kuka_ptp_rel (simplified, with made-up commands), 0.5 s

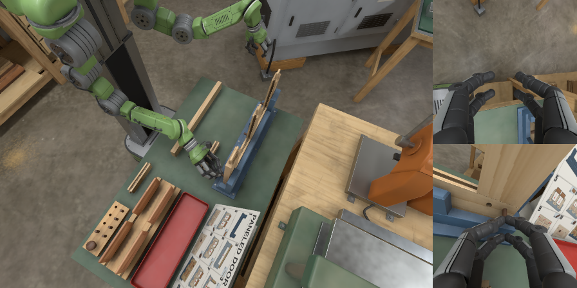R joints -3 -25 33 89 140 43 -100, 590 -241 68, 87 -24 -44, -1 -89 46, 0, tips 18 -5 146, 18 7 146, -18 5 147, -18 -6 147. L joints 21 -23 80 64 127 127 -71, 495 391 170, 26 24 -94, 97 -7 25, 34, tips 19 25 146, 18 -25 146, -18 -26 147, -18 25 147. Torso joints 669. Base. Camera 712 -497 972, -19 38 -91, 88 47 1

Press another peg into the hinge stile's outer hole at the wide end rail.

R: PTP_REL {A1 0.06, A2 -3.23, A3 1.41, A4 3.09, A5 0.99, A6 1.79, A7 -1.26}
R: SET_thumb({thumb_x 0.5, thumb_y 4.8, thumb_z -2.9})
R: SET_index({index_x 0.0, index_y -6.5, index_z -4.2})
R: SET_middle({middle_x 0.0, middle_y -7.1, middle_z -4.6})
R: SET_ring({ring_x 0.0, ring_y 6.3, ring_z -3.3})
L: PTP_REL {A1 0.09, A2 -0.33, A3 0.17, A4 0.29, A5 0.02, A6 0.07, A7 -0.11}
L: GRIP(34.3)
